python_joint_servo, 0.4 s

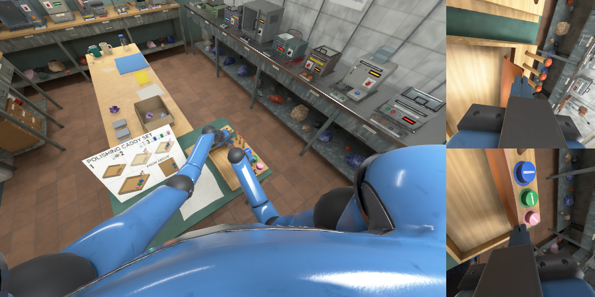R joints -13 -3 109 -29 -101 -13, 440 -240 113, 16 -45 -88, 29 -83 48, 3. L joints -28 36 50 29 -60 38, 618 -176 112, 20 -58 -79, 26 -75 61, 3. Torso joints 836. Base. Head -12 57. Camera 100 -16 869, 53 -11 -84, -21 -98 0
right.servo_j([-0.235, -0.052, 1.906, -0.511, -1.770, -0.225])
right.gripper.move(0.003)
left.servo_j([-0.487, 0.631, 0.867, 0.506, -1.040, 0.666])
left.gripper.move(0.003)
torso.move(0.836)
base.move(0.000, 0.000, 0.000)
head.move(-0.210, 0.996)

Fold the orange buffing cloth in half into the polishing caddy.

right.servo_j([-0.412, -0.062, 1.836, -0.594, -1.780, -0.048])
right.gripper.move(0.005)
left.servo_j([-0.422, 0.503, 1.017, 0.561, -1.068, 0.596])
left.gripper.move(0.006)
